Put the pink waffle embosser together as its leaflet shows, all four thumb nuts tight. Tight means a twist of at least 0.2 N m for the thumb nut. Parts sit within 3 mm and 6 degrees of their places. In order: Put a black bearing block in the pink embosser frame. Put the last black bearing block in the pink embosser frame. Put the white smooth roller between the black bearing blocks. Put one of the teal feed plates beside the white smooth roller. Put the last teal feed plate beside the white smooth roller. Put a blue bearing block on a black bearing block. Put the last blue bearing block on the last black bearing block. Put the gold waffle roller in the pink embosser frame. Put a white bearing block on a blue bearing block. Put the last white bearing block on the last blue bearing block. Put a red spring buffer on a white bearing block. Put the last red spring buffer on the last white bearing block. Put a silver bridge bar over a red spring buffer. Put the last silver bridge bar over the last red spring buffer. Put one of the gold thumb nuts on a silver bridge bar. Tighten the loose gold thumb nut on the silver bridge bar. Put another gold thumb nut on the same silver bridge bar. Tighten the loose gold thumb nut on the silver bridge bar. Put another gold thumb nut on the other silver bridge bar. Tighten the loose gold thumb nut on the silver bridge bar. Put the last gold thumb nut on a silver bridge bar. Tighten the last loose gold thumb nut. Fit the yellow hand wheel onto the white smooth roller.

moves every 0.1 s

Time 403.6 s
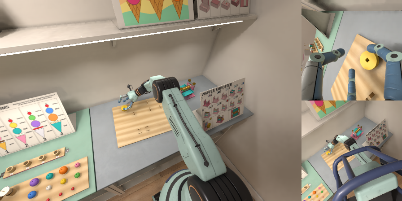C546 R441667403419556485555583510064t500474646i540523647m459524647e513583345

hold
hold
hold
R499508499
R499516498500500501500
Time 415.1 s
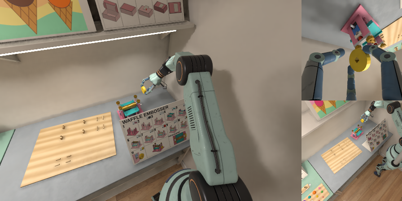C546 R489640413437578495438446443051t500474646i533517649m467516649e534555339

hold
R499513499
R500527499499500500500
R500536499
R500539500499500499500
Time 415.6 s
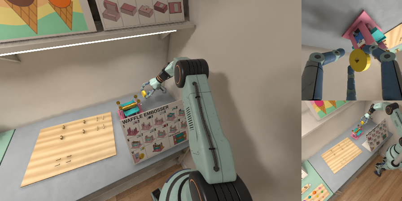C546 R489652413437578494438445444051t500474646i533517649m467516649e534560341

R499541499
R499542498499501499500
R498539498
R498534498
R497526497500500500500
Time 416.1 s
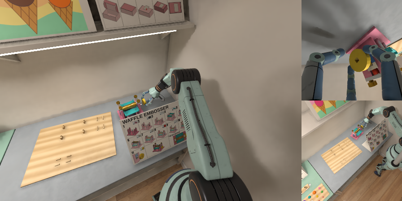C546 R488672412438578493437445445051t500474646i533517649m467516649e532572346

R496517497
R498508498
R500503499
hold
hold
R496499499501500501500
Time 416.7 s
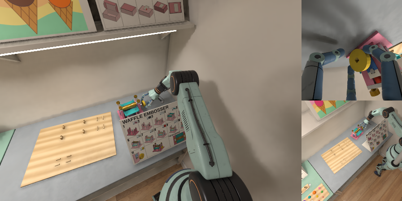C546 R487676412438578493437445445051t500474646i533517649m467516649e532575347

R493499497503501501500
R493499496
R494499496
hold
hold
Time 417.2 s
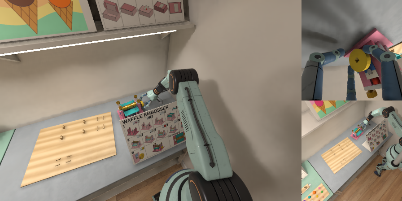C546 R484675410438578496437446444051t500474646i533517649m467516649e530572346

hold
R498500499498500499500
R495500498495500498500
R495500498491500496500
R496500499488500494500
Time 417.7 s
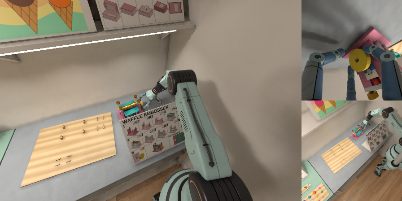C546 R483675409440580490435444448051t500474646i533517649m468516649e529575347

R497500500487500493500
R498500500488500493500
R498500499491500495500
R499500499495500497500
R500500499498500498500
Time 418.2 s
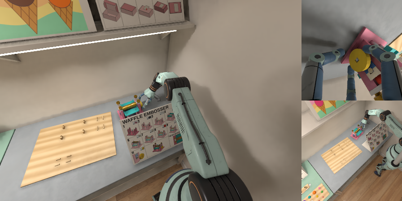C546 R482675409449582474429443459051t500474646i533517649m468516649e526585349

hold
hold
hold
Ri508505500m492505500
Ri509505500m491505500
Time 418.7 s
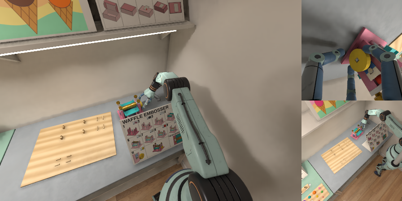C546 R482675409449582474428443459052t500474646i534517649m467517649e526585349

Ri510506501m490506501
Ri506504499m493504499
Ri501502498m498503498
Ri500502498m499502498
Ri498500498m501501498
